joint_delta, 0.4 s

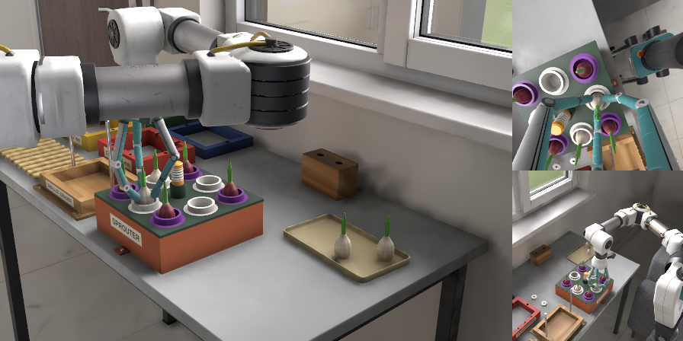R joints 96 30 -88 113 -90 92 135, 419 -14 104, 0 0 -100, -62 78 0, 22, tips 0 -17 199, 15 8 200, -16 9 199. Torso joints 252. Base. Camera -128 -1004 605, 59 72 -38, 78 -63 0

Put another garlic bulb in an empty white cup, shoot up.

R497500498502496497502506t500496500i503501500m497501500 B500500500
